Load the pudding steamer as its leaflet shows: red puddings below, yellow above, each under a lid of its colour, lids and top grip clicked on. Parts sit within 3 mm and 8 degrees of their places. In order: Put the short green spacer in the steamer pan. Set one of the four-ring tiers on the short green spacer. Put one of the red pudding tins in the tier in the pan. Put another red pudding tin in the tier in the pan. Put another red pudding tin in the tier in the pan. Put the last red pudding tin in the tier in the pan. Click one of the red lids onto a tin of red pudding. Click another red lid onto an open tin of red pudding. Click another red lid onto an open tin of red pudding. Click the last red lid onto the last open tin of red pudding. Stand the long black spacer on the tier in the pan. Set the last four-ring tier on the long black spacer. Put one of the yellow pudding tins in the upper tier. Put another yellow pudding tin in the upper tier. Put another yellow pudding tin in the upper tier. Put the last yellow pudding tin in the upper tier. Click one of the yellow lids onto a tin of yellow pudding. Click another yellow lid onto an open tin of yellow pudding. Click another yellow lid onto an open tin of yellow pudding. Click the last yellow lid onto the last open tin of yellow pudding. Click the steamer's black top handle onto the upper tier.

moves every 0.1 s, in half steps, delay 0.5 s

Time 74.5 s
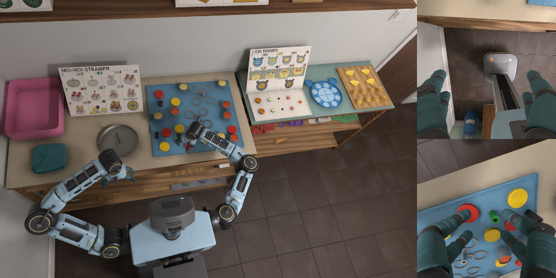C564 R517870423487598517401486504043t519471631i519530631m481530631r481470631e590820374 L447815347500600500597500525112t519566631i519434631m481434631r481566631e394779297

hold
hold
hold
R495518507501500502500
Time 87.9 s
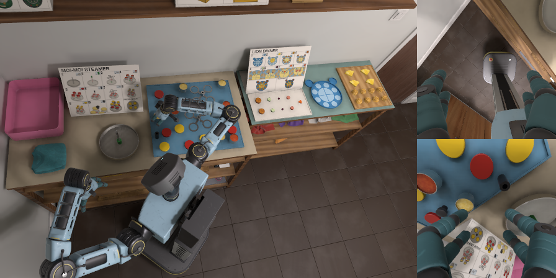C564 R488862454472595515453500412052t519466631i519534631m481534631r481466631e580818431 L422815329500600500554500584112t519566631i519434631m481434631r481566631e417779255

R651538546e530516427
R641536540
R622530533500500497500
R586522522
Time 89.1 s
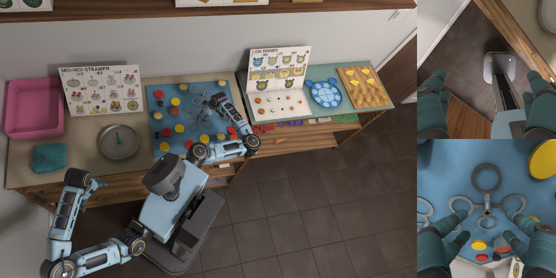C564 R546877474475596512455500411052t519466631i519534631m481534631r481466631e598822401 L422815329500600500554500584112t519566631i519434631m481434631r481566631e417779255

hold
hold
R500498497
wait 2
R493524498t500503500i500495500m500495500r500505500
R489550499500498500500t500514497i500479495m500479495r500521495
R489568499t500505499i500492499m500492499r500508499e495512512
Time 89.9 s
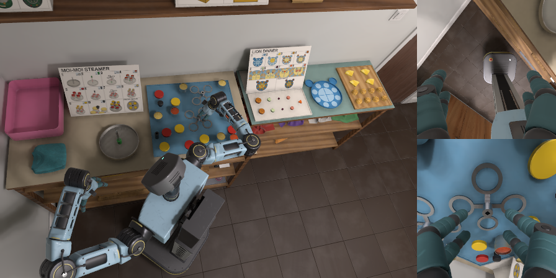C564 R546877474475596512455500411052t519466631i519534631m481534631r481466631e598822402 L422815329500600500554500584112t519566631i519434631m481434631r481566631e417779255

R496566498t500517496i500476493m500476493r500524493e495514510
R500554497t500496502i500507502m500508502r500492502
R503542497i500509502
R500528497t500491502
R500520497
hold
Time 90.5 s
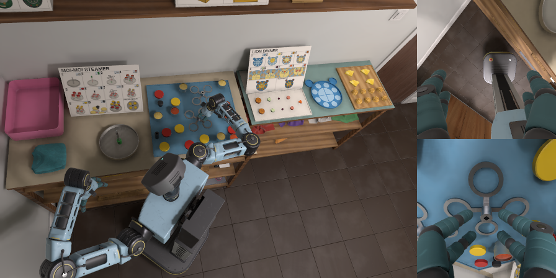C564 R544885474475596512456499410031t519474630i519522629m481522629r481479629e597823403 L422815329500600500554500584112t519566631i519434631m481434631r481566631e417779255

hold
hold
hold
Rm500490501r500510501
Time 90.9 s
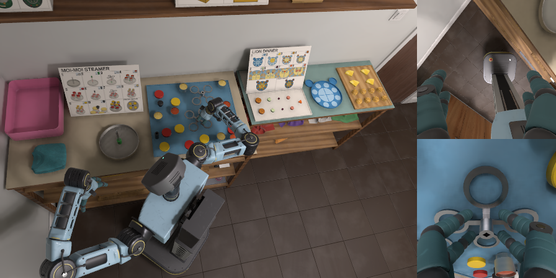C564 R544893474475596512456500410040t519471631i519528631m481528631r481472631e597824404 L422815329500600500554500584112t519566631i519434631m481434631r481566631e417779255

Rm500482495r500518495
Rm500482495r500518495
Rm500482494r500518494
Rm500483493r500517493
hold
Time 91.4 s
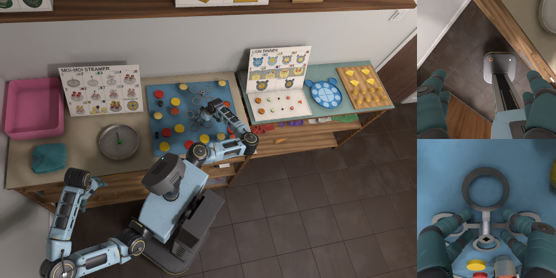C564 R544894474475596512456500410042t519471631i519529631m481528631r481472631e597824404 L422815329500600500554500584112t519566631i519434631m481434631r481566631e417779255

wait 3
R493466495500498500500
R484434493500496500500
R468402487500490500500e503490497
R451394479500486500500e500494506
R425414469501478502500
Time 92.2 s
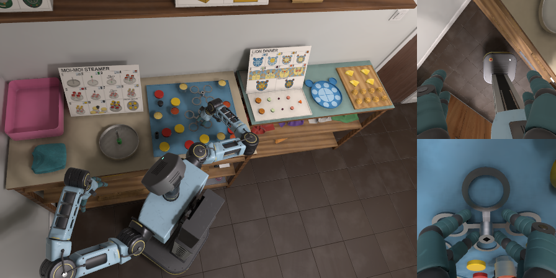C564 R544894474475596512456500410042t519471631i519529631m481517629r481482629e597824404 L422815329500600500554500584112t519566631i519434631m481434631r481566631e417779255

R400444462500470500500
R382472456500464500500
R374488452500462500500
R372496451498464501500e462494573
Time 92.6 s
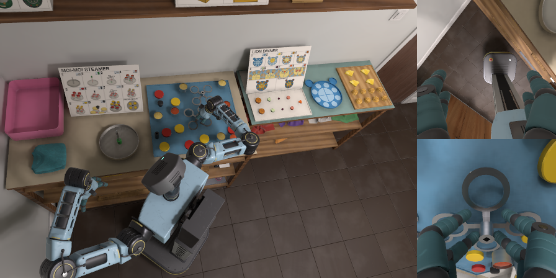C564 R541883473475596511459500409042t519471631i519529631m481517629r481483629e597822404 L422815329500600500554500584112t519566631i519434631m481434631r481566631e417779255

R374498449500464503500e451498578
R374496449500462503500e445496580
R375488451500462503500e432494584
R383466455501464502500
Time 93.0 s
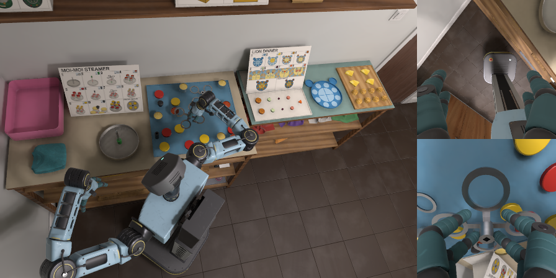C564 R524874467474596507475501403042t519471631i519529631m481517629r481483629e594820413 L422815329500600500554500584112t519566631i519434631m481434631r481566631e417779255

R391442458500468500500
R401418460500472503500
R408406462498474501500
R412400464500474503500
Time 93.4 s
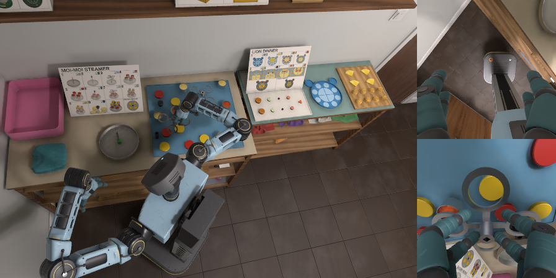C564 R502873458473596501497500400042t519471631i519529631m481517629r481483629e584819427 L422815329500600500554500584112t519566631i519434631m481434631r481566631e417779255

R412404464500474500500
R401426460501472502500
R390454457501468502500
R380484454500464503500
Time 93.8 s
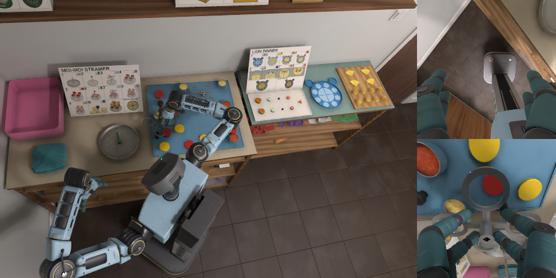C564 R483864451473596496516500401042t519471631i519529631m481517629r481483629e571816439 L422815329500600500554500584112t519566631i519434631m481434631r481566631e417779255

R376502453498464501500e375474522
R375514451500464503500
R378516451501464502500
R389514455500468503500
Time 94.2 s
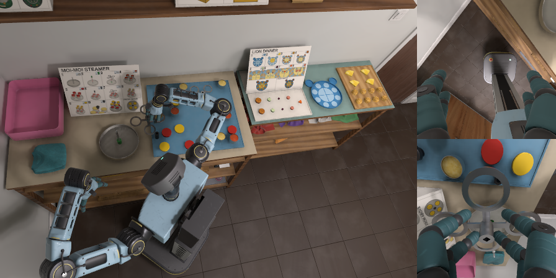C564 R467849445475596492532500405042t519471631i519529631m481517629r481483629e553811447 L422815329500600500554500584112t519566631i519434631m481434631r481566631e417779255

R405512462500472503500
R440508475501482504500
hold
hold
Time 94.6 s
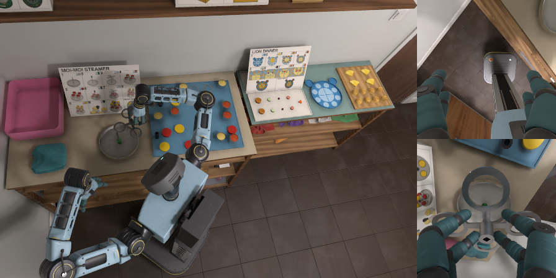C564 R445849437477596486551499414042t519471631i519529631m481517629r481483629e531807450 L422815329500600500554500584112t519566631i519434631m481434631r481566631e417779255

hold
hold
hold
hold
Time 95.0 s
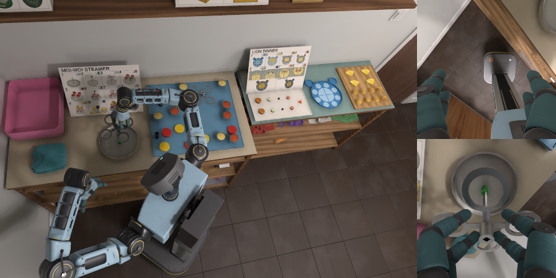C564 R430851431480596482564499423042t519471631i519529631m481517629r481483629e517807448 L422815329500600500554500584112t519566631i519434631m481434631r481566631e417779255

hold
R503498500
hold
hold
